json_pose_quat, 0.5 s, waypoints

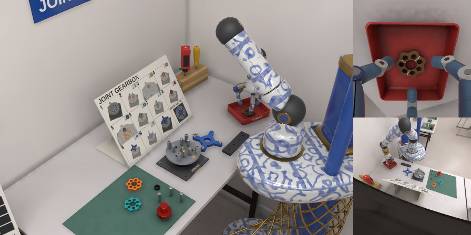R 46 -363 44, 1 -1 -100, -23 -97 1, 68, tips 0 -42 147, 37 21 147, -36 21 148. Base. Camera 662 1025 1148, -16 -77 -62, -98 20 0
{"arm": {"position": [0.046, -0.363, 0.044], "rotation": [0.004, 0.993, -0.114, 0.008], "gripper": 0.068, "thumb": [0.000, -0.042, 0.147], "index": [0.037, 0.021, 0.147], "middle": [-0.036, 0.021, 0.148]}, "base": [0.000, 0.000, 0.000]}

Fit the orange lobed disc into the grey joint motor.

{"arm": {"position": [0.125, -0.316, 0.085], "rotation": [0.001, 1.000, 0.009, 0.004], "gripper": 0.050, "thumb": [0.000, -0.032, 0.145], "index": [0.025, 0.014, 0.144], "middle": [-0.024, 0.014, 0.144]}}
